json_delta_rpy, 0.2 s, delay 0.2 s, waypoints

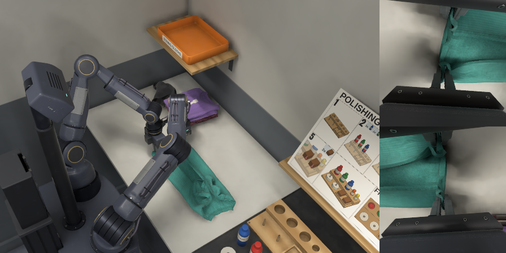R 533 105 16, 1 -13 -99, 0 99 -13, 8. L 410 109 15, 0 -12 -99, 0 -99 12, 8. Base. Camera -161 -943 1404, 40 57 -72, 83 -55 3

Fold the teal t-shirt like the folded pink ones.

{"right": {"position": {"x": 1.4, "y": -6.9, "z": 5.0}, "rotation": {"roll": 0.0, "pitch": 0.2, "yaw": 0.0}}, "left": {"position": {"x": -2.8, "y": -4.2, "z": 5.0}, "rotation": {"roll": 0.0, "pitch": -0.1, "yaw": 0.0}, "grip": 0.08}, "base": {"forward": -0.1, "left": 0.3, "turn_left": 0.0}}
